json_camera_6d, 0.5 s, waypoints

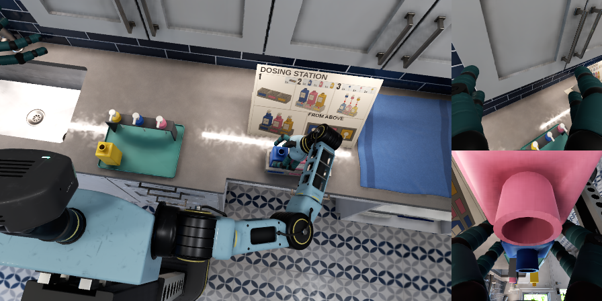R 194 16 1147, -48 24 85, -10 94 -32, 61, tips 19 -38 131, 19 39 131, -19 39 131, -19 -38 131. L -464 -269 724, 59 -65 48, 79 58 -20, 112, tips 19 66 131, 19 -66 131, -19 -66 131, -19 66 131. Base. Camera 1201, 0 -32 -95
{"right": {"position": [0.194, 0.016, 1.147], "rotation": [0.872, 0.239, 0.427, -0.100, 0.942, -0.321], "gripper": 0.061, "thumb": [0.019, -0.038, 0.131], "index": [0.019, 0.039, 0.131], "middle": [-0.019, 0.039, 0.131], "ring": [-0.019, -0.038, 0.131]}, "left": {"position": [-0.464, -0.269, 0.724], "rotation": [0.146, -0.494, -0.857, 0.791, 0.578, -0.199], "gripper": 0.112, "thumb": [0.019, 0.066, 0.131], "index": [0.019, -0.066, 0.131], "middle": [-0.019, -0.066, 0.131], "ring": [-0.019, 0.066, 0.131]}, "base": [0.000, 0.000, 0.000]}

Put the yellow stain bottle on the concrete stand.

{"right": {"position": [0.203, 0.000, 1.100], "rotation": [0.877, 0.230, 0.422, -0.092, 0.942, -0.322], "gripper": 0.062, "thumb": [0.019, -0.039, 0.131], "index": [0.019, 0.039, 0.131], "middle": [-0.019, 0.039, 0.131], "ring": [-0.019, -0.039, 0.131]}, "left": {"position": [-0.465, -0.269, 0.724], "rotation": [0.145, -0.493, -0.858, 0.791, 0.578, -0.199], "gripper": 0.112, "thumb": [0.019, 0.066, 0.131], "index": [0.019, -0.066, 0.131], "middle": [-0.019, -0.066, 0.131], "ring": [-0.019, 0.066, 0.131]}, "base": [0.000, 0.000, 0.000]}
